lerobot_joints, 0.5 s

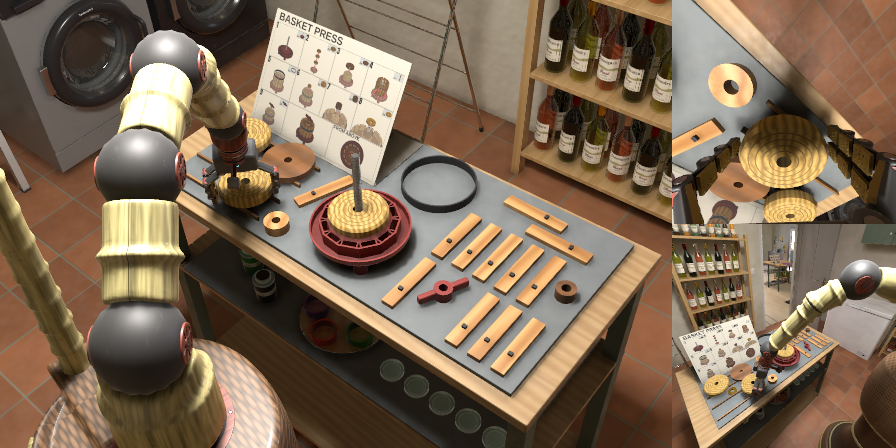R joints -50 51 26 67 4 21 -9, 510 587 57, 15 21 -97, -82 57 0, 127. Torso joints 409. Base. Camera -109 -673 1315, 40 58 -71, 78 -62 -7
{"j1.pos": -50.2, "j2.pos": 51.1, "j3.pos": 25.8, "j4.pos": 67.2, "j5.pos": 4.0, "j6.pos": 20.5, "j7.pos": -8.9, "grip.pos": 96, "t1.pos": 409.4, "forward.pos": 0.0, "left.pos": 0.0, "turn_left.pos": 0.0}

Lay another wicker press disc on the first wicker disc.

{"j1.pos": -42.3, "j2.pos": 36.8, "j3.pos": 26.7, "j4.pos": 76.4, "j5.pos": 11.2, "j6.pos": 26.3, "j7.pos": -27.2, "grip.pos": 89, "t1.pos": 409.6, "forward.pos": 0.0, "left.pos": 0.0, "turn_left.pos": 0.0}
